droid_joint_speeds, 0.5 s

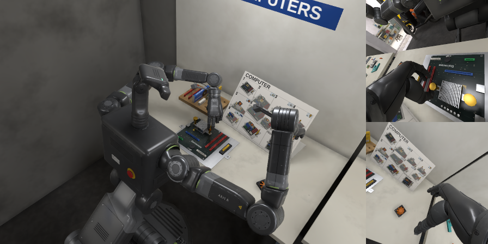R joints 147 86 -83 107 97 -108 22, 341 -444 334, 0 0 -100, 100 0 0, 96, tips 15 -12 123, 21 106 124, 4 106 125, -13 107 122, -28 104 102. L joints 102 13 -90 77 129 -81 -75, 438 -47 96, 0 0 -100, 72 69 0, 34, tips 15 -22 124, 24 -72 126, 6 -72 125, -9 -40 66, -22 -39 60. Torso joints 203. Base. Camera -424 -666 1110, 53 49 -69, 69 -72 1

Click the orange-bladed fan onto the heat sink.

[0.00, 0.00, 0.00, 0.00, 0.00, 0.00, 0.00, 0.00, 0.000, 0.000, 0.000, 0.000, 0.000, 0.000, 0.000, 0.000, 0.000, 0.000, 0.000, 0.000, 0.000, 0.000, 0.000, 0.01, 0.00, 0.02, -0.01, 0.00, -0.02, 0.01, 0.64, 0.000, 0.000, 0.000, 0.000, 0.000, 0.000, 0.000, 0.000, 0.000, 0.000, 0.000, 0.000, 0.000, 0.000, 0.000, 0.000, 0.000, 0.000, 0.000]
